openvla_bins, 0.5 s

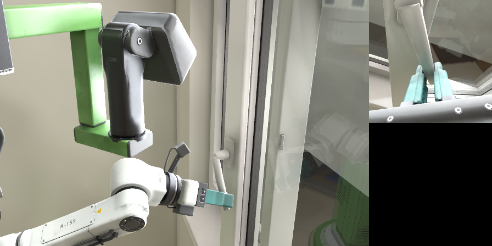R 89 171 817, 88 25 40, 43 -12 -89, 17. Camera 1524, 0 -94 -35

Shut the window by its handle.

135 123 112 86 135 105 0
